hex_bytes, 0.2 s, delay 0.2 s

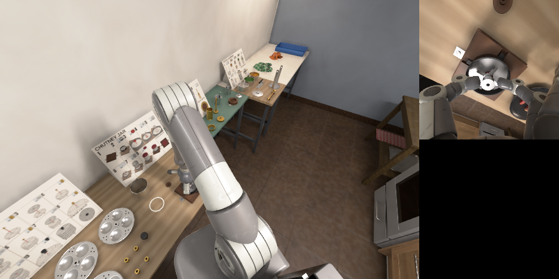R -120 922 483, 1 100 0, 5 0 100, 30, tips 0 -28 158, 30 125 157, 0 25 160, -30 124 157. Base. Camera 975, 0 74 67, 100 0 0

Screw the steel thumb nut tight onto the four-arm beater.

800800800800800800DF48007CF8018008008008007D8801800800800800800800
